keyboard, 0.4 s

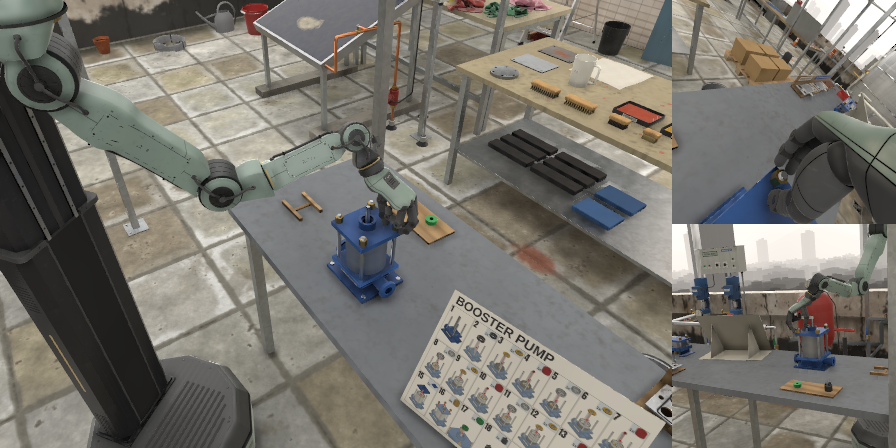R 157 837 979, 0 100 0, 84 0 -55, 31, tips 18 31 149, 30 82 150, 8 81 150, -13 50 75. Base. Camera 1049, 0 65 76, 100 0 0

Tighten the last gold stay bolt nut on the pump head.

> r8 x1 ring 0 -1 1
